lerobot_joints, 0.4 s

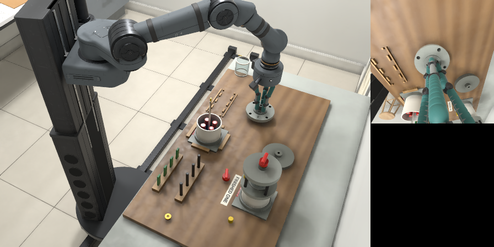R joints 37 -58 70 64 -14 54 -93, 629 76 70, 0 0 -100, 99 17 0, 15. Torso joints 907. Base. Camera 482 -1013 1070, -9 69 -72, 99 13 0
{"j1.pos": 37.2, "j2.pos": -58.4, "j3.pos": 69.7, "j4.pos": 63.9, "j5.pos": -14.5, "j6.pos": 54.0, "j7.pos": -92.7, "grip.pos": 11, "t1.pos": 907.1, "forward.pos": 0.0, "left.pos": 0.0, "turn_left.pos": 0.0}

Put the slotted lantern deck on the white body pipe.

{"j1.pos": 43.1, "j2.pos": -64.1, "j3.pos": 57.7, "j4.pos": 73.3, "j5.pos": -15.6, "j6.pos": 57.8, "j7.pos": -77.6, "grip.pos": 7, "t1.pos": 907.2, "forward.pos": -0.1, "left.pos": -0.2, "turn_left.pos": 0.0}
